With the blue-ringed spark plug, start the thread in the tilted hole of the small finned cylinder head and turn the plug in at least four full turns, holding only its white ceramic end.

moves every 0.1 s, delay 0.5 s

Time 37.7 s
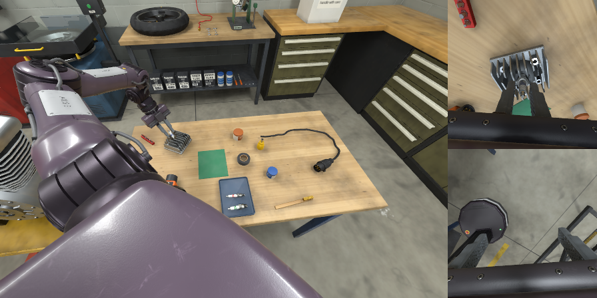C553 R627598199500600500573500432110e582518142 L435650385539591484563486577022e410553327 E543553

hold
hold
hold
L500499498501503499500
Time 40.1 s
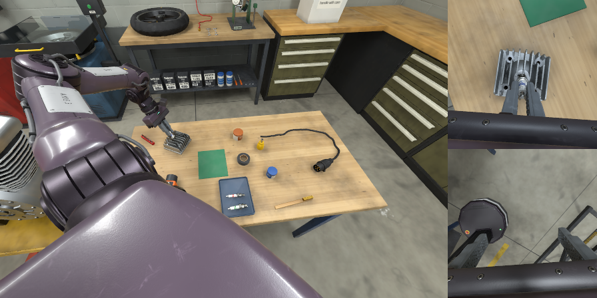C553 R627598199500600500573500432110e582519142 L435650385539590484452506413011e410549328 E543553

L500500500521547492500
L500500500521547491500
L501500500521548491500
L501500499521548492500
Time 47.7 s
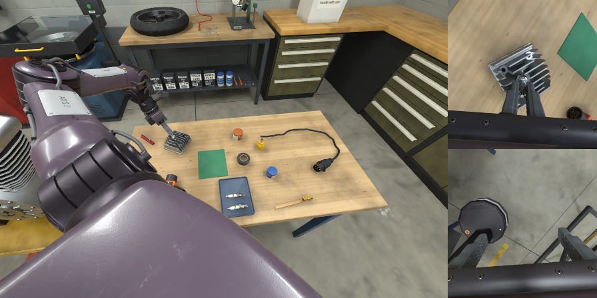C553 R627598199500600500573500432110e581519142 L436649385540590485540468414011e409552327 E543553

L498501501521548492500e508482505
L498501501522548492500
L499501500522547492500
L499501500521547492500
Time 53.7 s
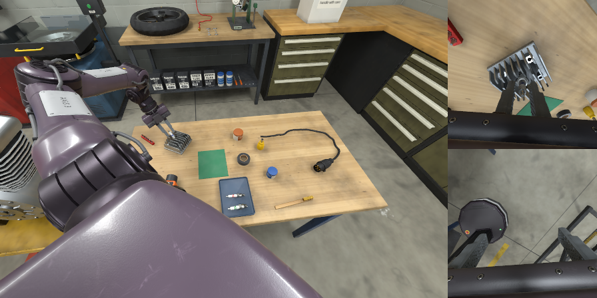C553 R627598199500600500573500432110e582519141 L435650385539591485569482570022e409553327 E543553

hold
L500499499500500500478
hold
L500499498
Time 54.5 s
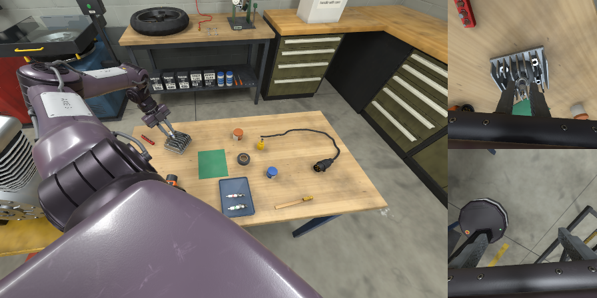C553 R627598199500600500573500432110e582519141 L435650385539591484563486577022e410554327 E543553

L500499498509520496500
L500499498517538493500
L500499498520546492500
L500499497521548492500
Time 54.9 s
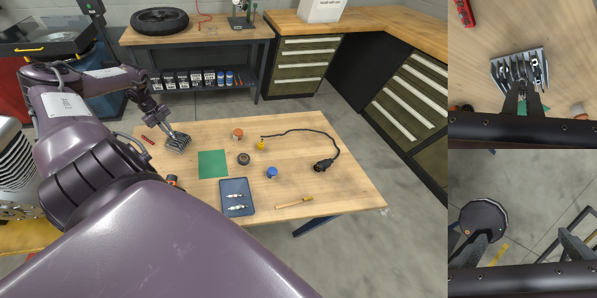C553 R627598199500600500573500432110e582519141 L435650385539591484563486577011e410554327 E543553

L500499497521548492500
L499499497521548492500
L499499498521547492500e500501499
L499500498521547492500
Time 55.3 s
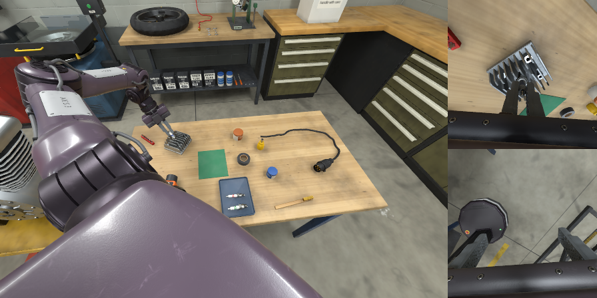C553 R627598199500600500573500432110e582519141 L435650385540591484588467534011e409553327 E543553

L499500498521548492500
L498500498521548492500
L498500499521547492500e501495501
L498501499521548492500
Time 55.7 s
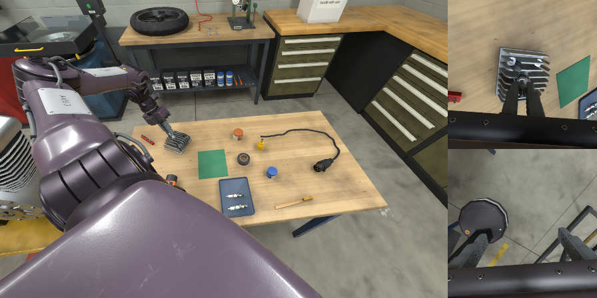C553 R627598199500600500573500432110e582519141 L435650385540591485580458457011e409552327 E543553

L498501499521548492500e504488503
L498501500521548493500
L498501500521547493500
L499501501521547492500
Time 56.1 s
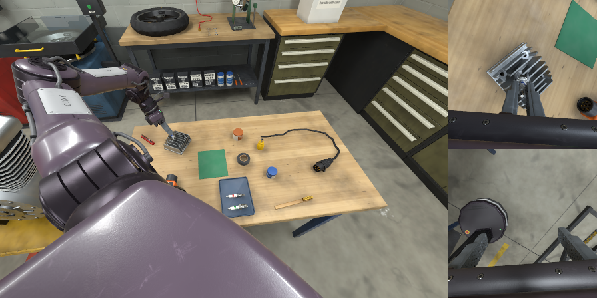C553 R627598199500600500573500432110e582519142 L436650385540590485523474406011e409551328 E543553

L499501501521548492500
L499501501522548492500
L499501500522548491500
L500501500521548491500
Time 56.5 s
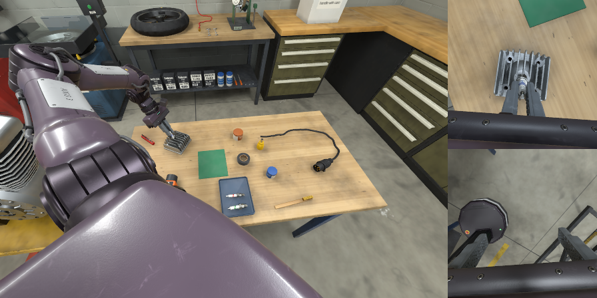C553 R627598199500600500573500432110e582519142 L435650385539591484452506413011e411545329 E543553

L500500501521547492500
L501500501521547492500
L501500500521548492500
L501500499521548491500
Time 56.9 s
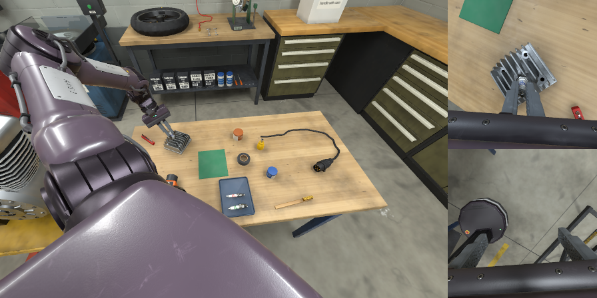C553 R627598199500600500573500432110e582519142 L435650385539591484410535473011e414539330 E543553

L501500499521548491500
L501499498521547492500
L501499498521547492500
L501499498521548492500
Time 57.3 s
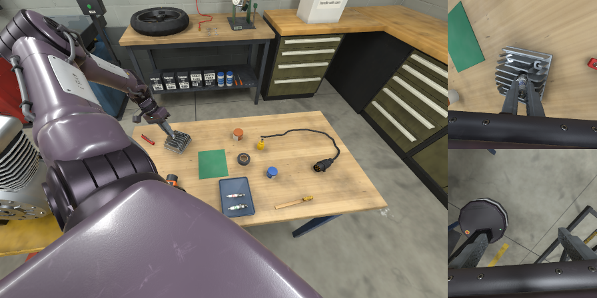C553 R627598199500600500573500432110e582519142 L435650385539591484424541550011e419534332 E543553

L500499498521547492500
L500499498521547492500
L500499498521547492500
L500499498519544493514
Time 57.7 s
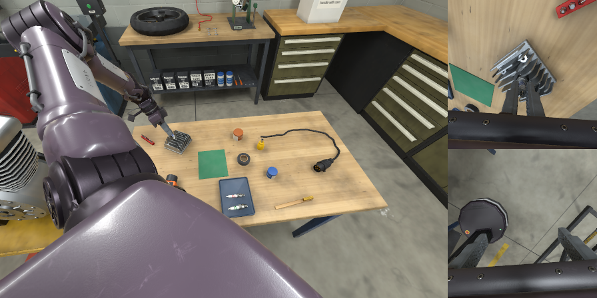C553 R627598199500600500573500432110e582519141 L436650385539591485484523596011e424532334 E543553

L500499498512528495511
hold
hold
hold
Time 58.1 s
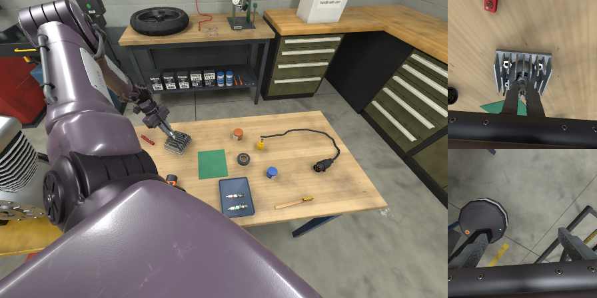C553 R627598199500600500573500432110e582519141 L436650385539591485554490584011e429532337 E543553

hold
hold
hold
hold
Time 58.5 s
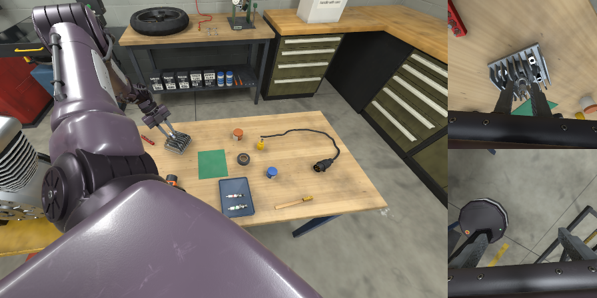C553 R627598199500600500573500432110e582519141 L436650385540590485572480566022e430533338 E543553

L497492500
L493485501499498501538
L491479502498496501500
L490475503498495501500
L490472503497492501500
L491471502495489502500
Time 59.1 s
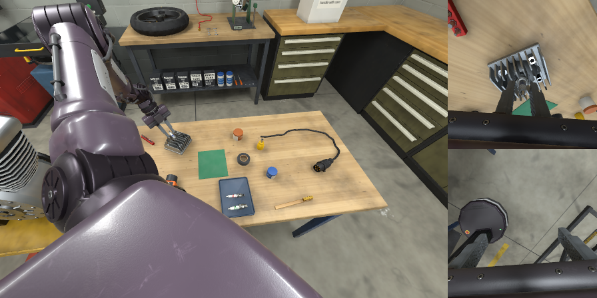C553 R627598199500600500573500432110e582519141 L435649385540591485572480567022e430532338 E543553

L493474501495490502500
L495477501497492501500
L496481500498495501500
L497485499499497501500
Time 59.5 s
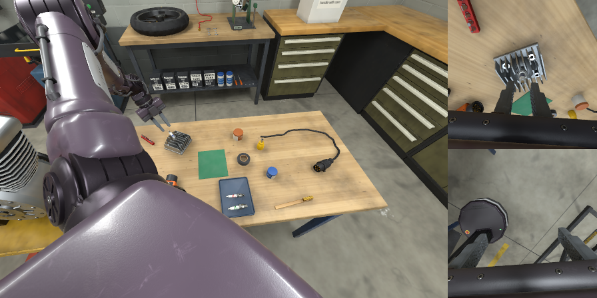C553 R627598199500600500573500432110e582519141 L431639387539591485566484573039e429526335 E543553

L498492499
L500497499
hold
hold
